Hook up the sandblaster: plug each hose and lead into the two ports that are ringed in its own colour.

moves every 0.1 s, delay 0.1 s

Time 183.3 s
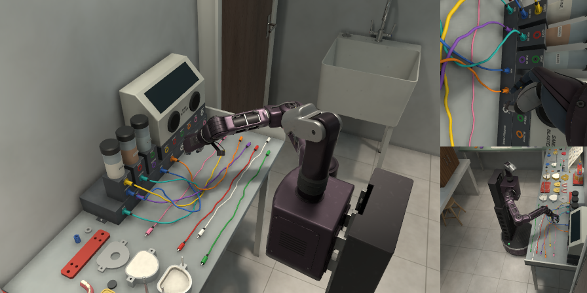C538 R481722528503582557401511490010t513524604i513555605m506536562r492534555l482533550e568675517

R605535586508540504500e554503493
R592526560508530503500e543501492
R566516536506519502500e529500493
R535507516503509501500
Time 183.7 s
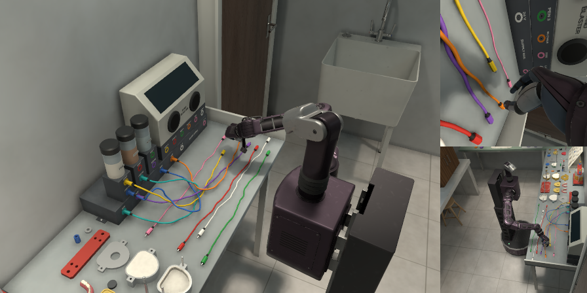C538 R524738566531578554412502548010t513524604i513555605m506536562r492534555l482533550e590676515

R510502504501503500500
hold
hold
hold
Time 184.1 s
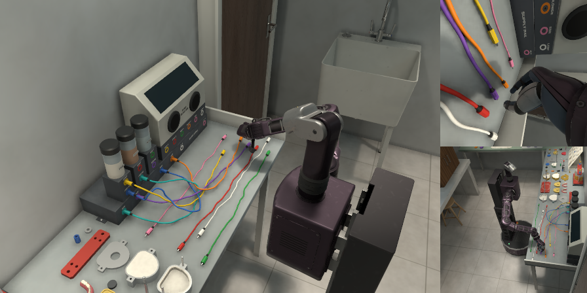C538 R533740571535577553417500555010t513524604i513555605m506536562r492534555l482533550e594676513

hold
hold
hold
R500499498500500499500
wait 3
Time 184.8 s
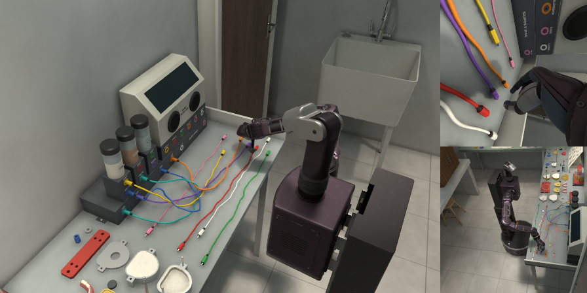C538 R533740571536577553417501555010t513524604i513555605m506536562r492534555l482533550e594676514

R499504499501500500500
R499510498501499499500
R499515498
R499516498501499500500
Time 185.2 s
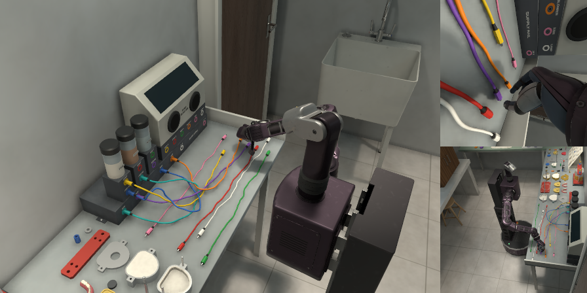C538 R533743570536576554416501555010t513524604i513555605m506536562r492534555l482533550e593677514

R499516498
R500513499500499500500
R500509499
R500505499
